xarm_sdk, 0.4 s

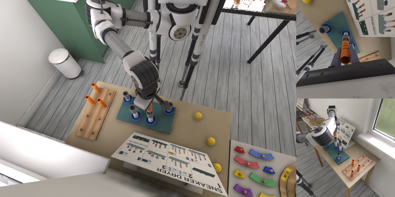R 634 -75 275, 0 0 -100, 94 -34 0, 23. Base. Camera 853 -4 815, -41 -13 -90, -19 98 -6
arm.set_servo_cartesian([634.5, -74.6, 275.0, -179.9, 0.0, 70.0])
arm.set_gripper_position(182)
base.move(0.0, 0.0, 0.0)

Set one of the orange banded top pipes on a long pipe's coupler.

arm.set_servo_cartesian([635.5, -74.7, 248.5, -179.9, 0.0, 70.0])
arm.set_gripper_position(81)
base.move(0.1, 0.0, 0.0)
